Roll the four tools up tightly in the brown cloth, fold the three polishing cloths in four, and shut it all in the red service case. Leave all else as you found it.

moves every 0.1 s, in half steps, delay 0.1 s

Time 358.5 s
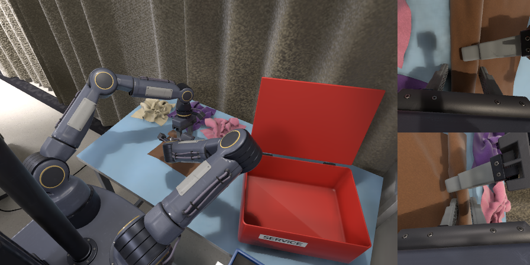C546 R493711437522565573542426553023e528626356 L487714443500596473439479424058e418628434

hold
hold
L500498498500500500497
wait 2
L497498496
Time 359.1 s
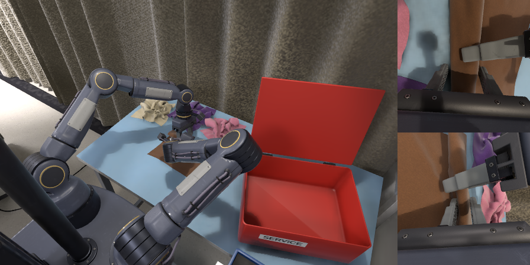C546 R493711437522565573542426553023e529626356 L487715443500596473439479424058e418629434

hold
L498498498500500498497
hold
hold
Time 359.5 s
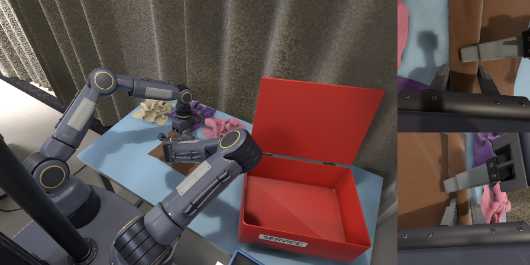C546 R493711437522565573542426553023e528626356 L487715442501596473439479424052e417628434

hold
L500498498502500500497
hold
L497498496500500500497
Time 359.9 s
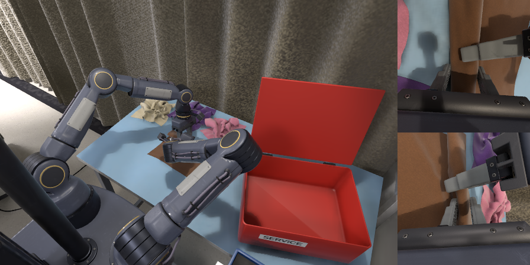C546 R493711437522565573542426553023e529626356 L487714442501596473439480424049e417628434

hold
L498498498500500500497
hold
L500500498500500500497
